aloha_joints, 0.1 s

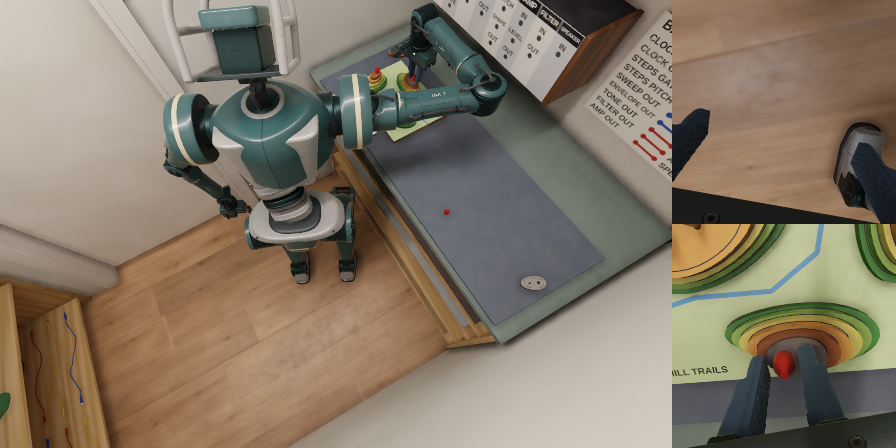R joints 99 91 -96 116 -89 93 -99, 345 -433 902, 0 0 -100, 84 55 0, 24. L joints 20 35 -114 48 -148 10 -102, 153 363 340, 0 1 -100, 0 -100 -1, 110. Torso joints 321. Base. Camera -533 -182 1773, 38 5 -92, -6 -99 -8
[0.350, 0.619, -1.981, 0.842, -2.586, 0.182, -1.787, 1.00, 1.733, 1.591, -1.684, 2.018, -1.554, 1.615, -1.721, 0.22, 0.321, 0.000, 0.000, 0.000]

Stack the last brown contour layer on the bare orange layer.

[0.350, 0.618, -1.982, 0.841, -2.586, 0.182, -1.787, 1.00, 1.745, 1.588, -1.662, 2.014, -1.539, 1.645, -1.721, 0.22, 0.321, 0.000, 0.000, 0.000]
